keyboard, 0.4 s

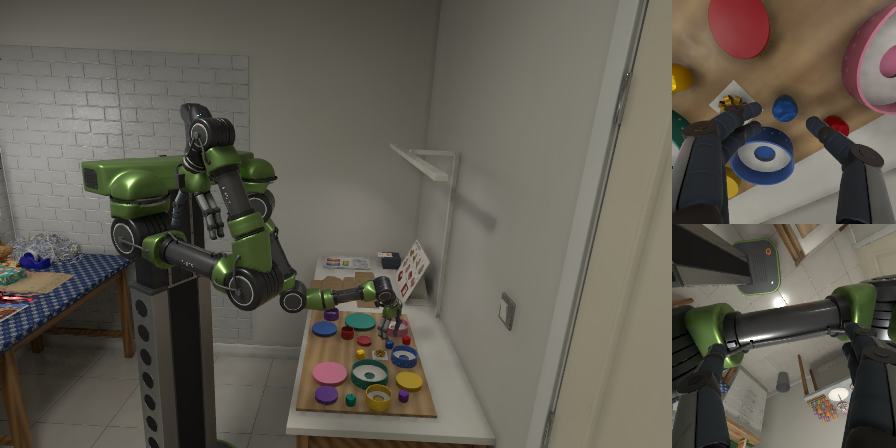R -329 283 939, 0 100 0, 85 0 -52, 126, tips 0 -75 146, 12 74 147, -12 74 147. L 261 870 1471, 0 100 -1, 72 1 69, 49, tips 0 33 146, 12 -33 147, -12 -33 147. Base. Camera 1742, 1 27 96, 100 -4 0

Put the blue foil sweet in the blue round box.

L> f26 x17 thumb 0 -7 0 index 0 7 0 middle 0 7 0
